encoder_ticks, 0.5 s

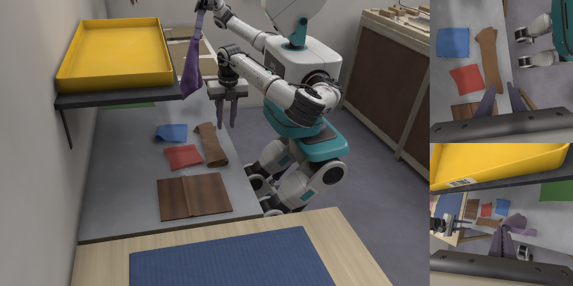R joints 112 55 -58 99 -62 102 -115, 413 -192 339, 27 48 -83, -1 -86 -50, 3. L joints 113 50 -90 114 113 -96 -24, 382 184 141, 0 -7 -100, -100 2 0, 33. Torso joints 210. Base. Camera 657 1172 756, -19 -80 -56, -97 22 1
3320,2672,1390,3174,1346,3204,738,3,3338,2613,1025,3347,3337,954,1770,33,210,0,0,2048

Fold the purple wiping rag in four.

3319,2672,1390,3174,1346,3203,738,0,3338,2613,1025,3347,3337,954,1770,33,210,0,0,2048
